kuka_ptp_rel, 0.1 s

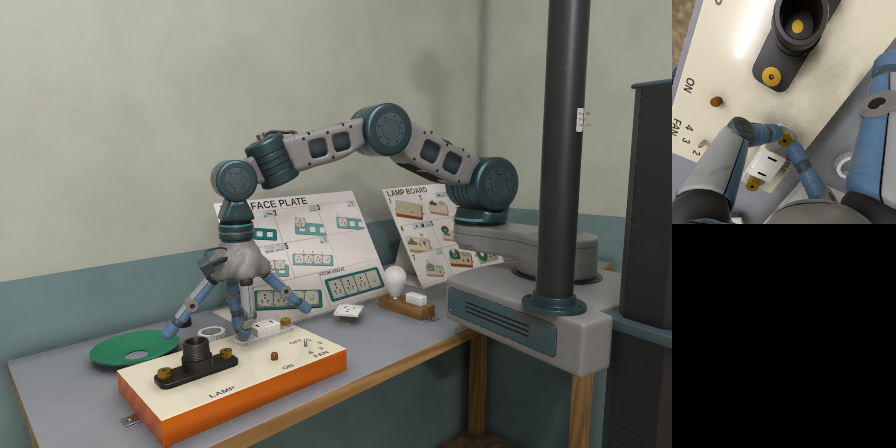R joints -12 -72 58 56 0 67 86, 272 551 69, 0 0 -100, 100 -2 0, 14, tips 0 -14 157, 123 0 139, 0 19 157, -123 0 139. Torso joints 591. Base. Camera -506 765 374, 88 -46 -15, -47 -88 -2

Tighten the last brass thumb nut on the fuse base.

PTP_REL {A1 0.60, A2 -0.68, A3 0.48, A4 -0.89, A5 0.01, A6 0.37, A7 2.59}
GRIP(0.0)
